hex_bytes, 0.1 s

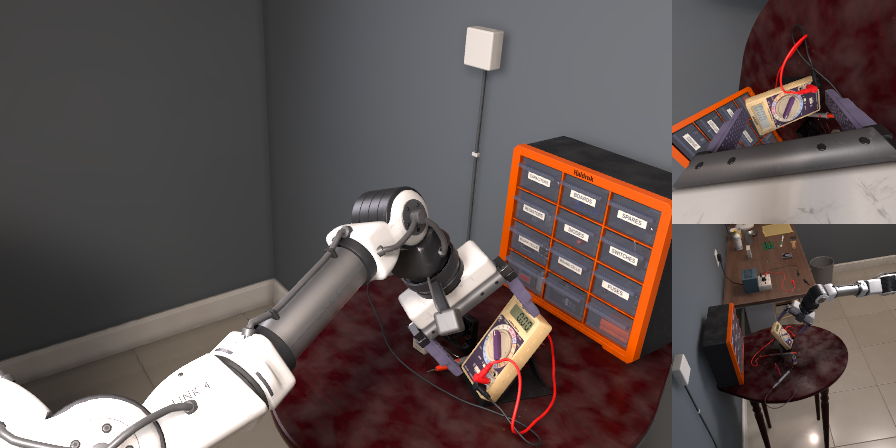R 194 469 642, 60 78 15, -76 62 -18, 108. Camera 1320, 0 44 90, 100 -1 0

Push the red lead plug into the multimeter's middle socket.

7FC7CF85881B7F37E703E
